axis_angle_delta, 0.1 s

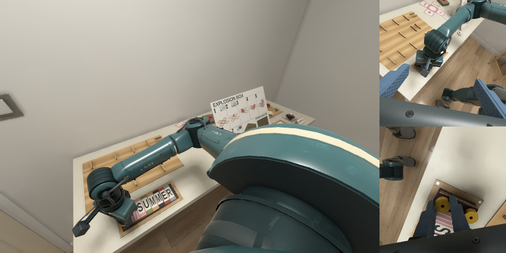R 387 -108 36, 0 0 -100, 94 33 0, 24. L 345 49 337, 3 -79 -61, -98 -15 14, 110. Base. Camera 83 -70 569, 50 -65 -57, -79 -61 0

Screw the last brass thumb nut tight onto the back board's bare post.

right position: 0.0 0.0 0.0; rotation: 0.00 0.00 -1.00 27.5; gripper: 1.4
left position: 0.0 0.0 0.0
base: 0.0 0.0 0.0
